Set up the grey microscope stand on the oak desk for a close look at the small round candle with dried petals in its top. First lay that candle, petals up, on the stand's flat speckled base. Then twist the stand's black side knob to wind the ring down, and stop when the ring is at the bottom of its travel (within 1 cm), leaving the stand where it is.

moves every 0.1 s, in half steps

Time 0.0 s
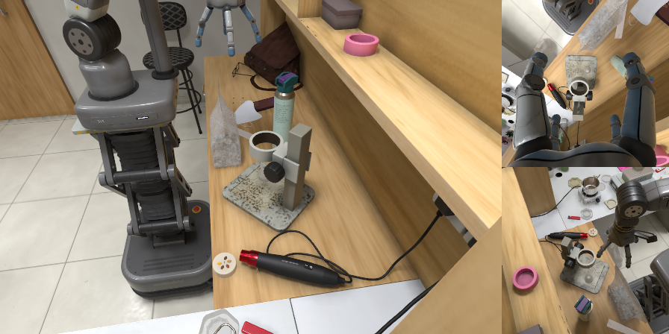C543 R483560430500600500599501513126t500427623i572500623m500572623r428500623e416496446

R498498502t500501500i499500500m500499500r501500500
R497502493500502500500t500512500i488500500m500488500r512500500
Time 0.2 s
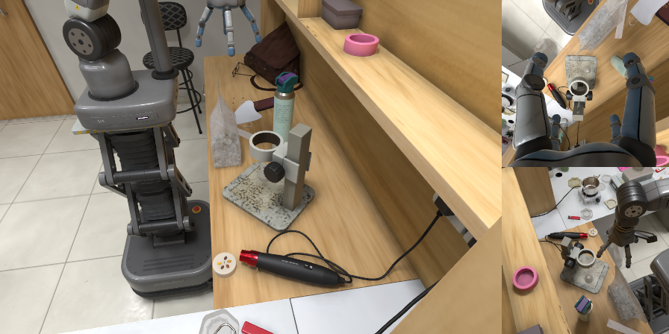C543 R483560430499600500599501513126t500428623i572500623m500572623r428500623e416496446

R498508481500504500500
R500520461500506502500t500511499i489500499m500489499r511500499
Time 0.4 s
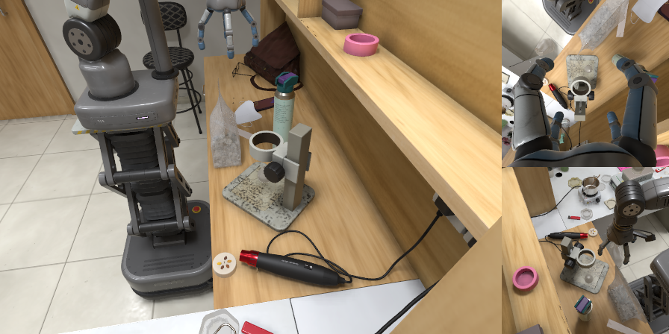C543 R483561427499600500599501511110t500438624i562500624m500562624r438500624e417496445

R502532441498510502500t500507499i490500499m500490499r510500499
R501540425498514502500t500506500i489500500m500489500r511500500
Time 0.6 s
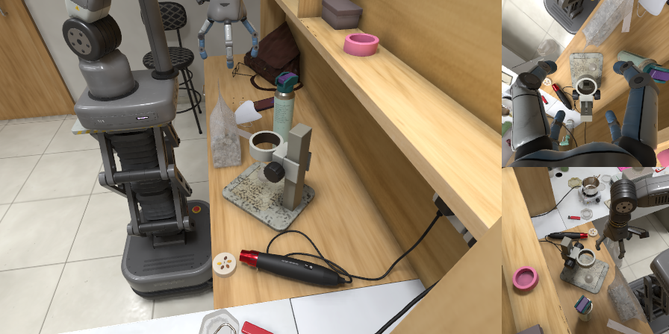C543 R483566420498600499600502507101t500442623i557500623m500557623r443500623e419498443

R499546416498516502500t500505500i495500500m500495500r505500500
R498548414496516501500t500505500i495500500m500495500r505500500
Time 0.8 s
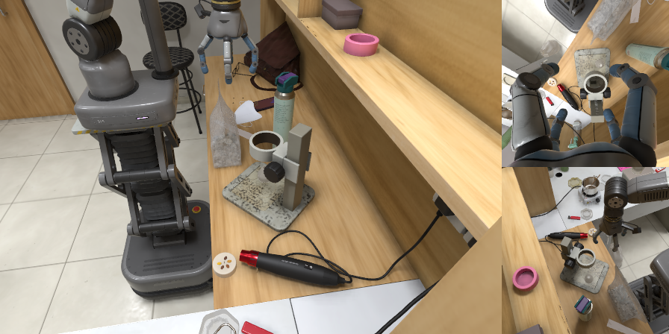C543 R483571410497600499600503500094t500445623i552500623m500552623r448500623e422500439

R496548413496516501500t500503500i499500500m500499500r501500500
R496548413496516499500t500506501i482500499m500482499r518500499
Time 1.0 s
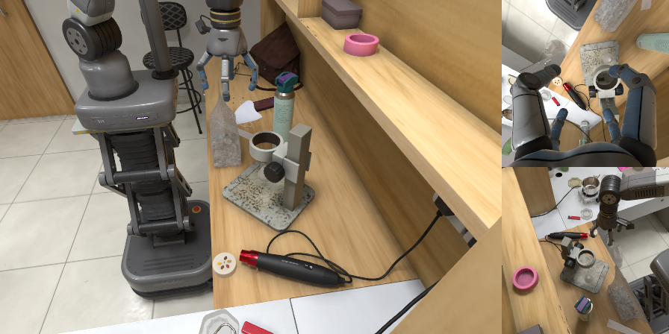C543 R483577400497600498600503494090t500447623i551500623m500551623r449500623e425502435

R494550413496514497500t500502500i498500500m500498500r502500500
R493550415495514497500t500508500i488500499m500488499r512500499
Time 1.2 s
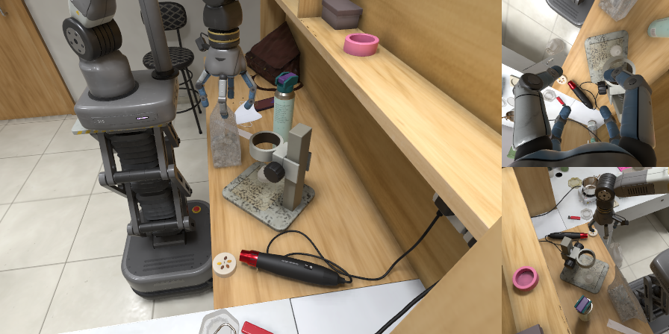C543 R482581393497600497599503490080t500450624i543500623m500543623r457500623e427506430

R491550414495514497500t500500499i507500500m500507500r493500500
R491550414495514497500
